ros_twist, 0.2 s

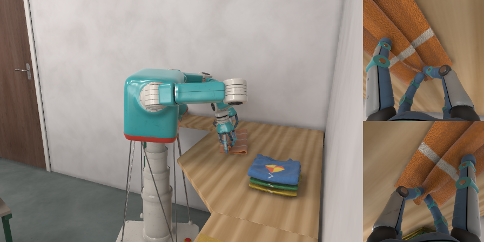R 378 -48 31, 26 -4 -97, 94 -24 26, 1, tips 0 -8 121, 84 0 118, 0 7 120, -75 0 122. L 421 252 32, 25 -3 -97, -97 3 -25, 1, tips 0 8 121, 76 0 122, 0 -6 120, -81 0 120. Base. Camera 240 -1456 564, -7 96 -28, 100 7 0

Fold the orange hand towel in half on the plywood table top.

right_twist: {linear: {x: -0.007, y: 0.004, z: 0.003}, angular: {x: -0.04, y: 0.00, z: 0.09}}
right_gripper: {position: 0.000}
right_thumb: {thumb_x: 0.000, thumb_y: 0.000, thumb_z: 0.000}
right_index: {index_x: 0.000, index_y: 0.000, index_z: 0.000}
right_middle: {middle_x: 0.000, middle_y: 0.000, middle_z: 0.000}
right_ring: {ring_x: 0.000, ring_y: 0.000, ring_z: 0.000}
left_twist: {linear: {x: -0.007, y: 0.003, z: 0.003}, angular: {x: 0.00, y: -0.04, z: -0.09}}
left_gripper: {position: 0.000}
left_thumb: {thumb_x: 0.000, thumb_y: 0.000, thumb_z: 0.000}
left_index: {index_x: 0.000, index_y: 0.000, index_z: 0.000}
left_middle: {middle_x: 0.000, middle_y: 0.000, middle_z: 0.000}
left_ring: {ring_x: 0.000, ring_y: 0.000, ring_z: 0.000}
cmd_vel: {linear: {x: 0.000, y: 0.000}, angular: {z: 0.00}}
